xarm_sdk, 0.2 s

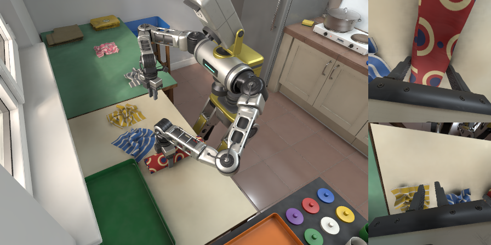R 319 -191 132, 0 1 -100, -35 94 1, 24. L 400 121 17, 0 0 -100, -2 100 0, 81. Base. Camera 636 725 919, -33 -61 -72, -88 48 0
right.set_servo_cartesian([319.2, -191.3, 132.0, 179.6, 0.0, -159.7])
right.set_gripper_position(187)
left.set_servo_cartesian([399.6, 120.8, 16.6, 179.9, 0.1, -179.1])
left.set_gripper_position(628)
base.move(0.0, 0.0, 0.0)

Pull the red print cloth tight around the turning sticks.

right.set_servo_cartesian([319.2, -191.1, 131.9, 179.6, 0.0, -159.7])
left.set_servo_cartesian([399.6, 120.9, 16.8, 179.9, 0.1, -179.0])
left.set_gripper_position(616)
base.move(0.2, 0.0, 0.0)
